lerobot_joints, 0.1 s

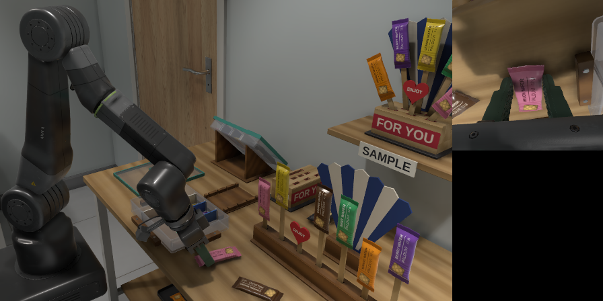R joints 51 24 104 27 34 -59, 340 -340 23, 41 -9 -91, 21 98 0, 35. Torso joints 300. Base. Camera -69 -975 628, 54 74 -41, 81 -59 1
{"j1.pos": 50.5, "j2.pos": 24.4, "j3.pos": 104.0, "j4.pos": 27.5, "j5.pos": 34.3, "j6.pos": -58.7, "grip.pos": 32, "t1.pos": 299.9, "forward.pos": 0.0, "left.pos": 0.0, "turn_left.pos": 0.0}

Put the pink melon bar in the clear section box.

{"j1.pos": 49.8, "j2.pos": 21.0, "j3.pos": 102.6, "j4.pos": 23.8, "j5.pos": 38.9, "j6.pos": -49.3, "grip.pos": 30, "t1.pos": 300.0, "forward.pos": 0.1, "left.pos": 0.0, "turn_left.pos": 0.0}
